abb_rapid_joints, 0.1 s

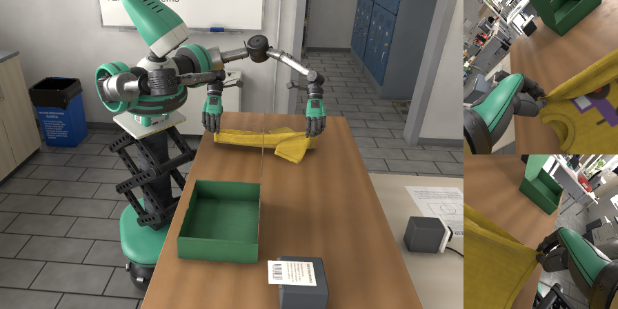R joints 119 -2 -97 108 -89 112 -22, 360 59 914, 0 0 -100, 61 -79 0, 0, tips 14 45 121, 20 57 125, 4 55 124, -12 50 122, -28 53 109. L joints -53 135 48 64 147 -53 -56, 657 288 918, 1 0 -100, -61 79 -1, 0, tips 17 -44 122, 22 -59 126, 3 -54 124, -13 -51 122, -27 -52 109. Torso joints 179. Base. Camera 1365 -936 1597, -59 64 -49, 73 68 1
T_ROB_R: MoveAbsJ [119.3,-1.6,-97.4,108.0,-89.2,112.3,-21.9], vmax, fine, tool0;
T_ROB_R: g_MoveTo 0.0;
T_ROB_R: Set_thumb [14.5,45.4,121.5];
T_ROB_R: Set_index [20.4,57.3,125.5];
T_ROB_R: Set_middle [3.8,54.6,124.2];
T_ROB_R: Set_ring [-12.5,49.9,121.8];
T_ROB_R: Set_little [-27.9,52.7,109.4];
T_ROB_L: MoveAbsJ [-52.6,135.3,48.2,64.2,147.4,-52.7,-56.0], vmax, fine, tool0;
T_ROB_L: g_MoveTo 0.0;
T_ROB_L: Set_thumb [17.1,-44.5,122.5];
T_ROB_L: Set_index [22.1,-58.9,126.4];
T_ROB_L: Set_middle [3.5,-53.8,124.2];
T_ROB_L: Set_ring [-12.6,-50.6,121.6];
T_ROB_L: Set_little [-27.4,-52.3,109.5];
Set_torso [178.9];
Set_base [0.0,0.0,0.0];

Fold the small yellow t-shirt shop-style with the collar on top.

T_ROB_R: MoveAbsJ [122.6,-1.0,-97.3,108.4,-87.3,111.6,-24.1], vmax, fine, tool0;
T_ROB_R: Set_thumb [20.5,78.6,100.6];
T_ROB_R: Set_index [19.7,32.6,113.6];
T_ROB_R: Set_middle [4.6,45.1,119.5];
T_ROB_R: Set_ring [-12.5,50.3,121.8];
T_ROB_R: Set_little [-27.8,52.6,109.4];
T_ROB_L: MoveAbsJ [-50.3,134.2,47.6,65.6,146.9,-52.9,-54.1], vmax, fine, tool0;
T_ROB_L: Set_thumb [21.2,-79.5,100.0];
T_ROB_L: Set_index [19.0,-31.0,113.2];
T_ROB_L: Set_middle [4.5,-44.9,119.7];
T_ROB_L: Set_ring [-12.6,-49.6,121.6];
T_ROB_L: Set_little [-27.3,-52.7,109.5];
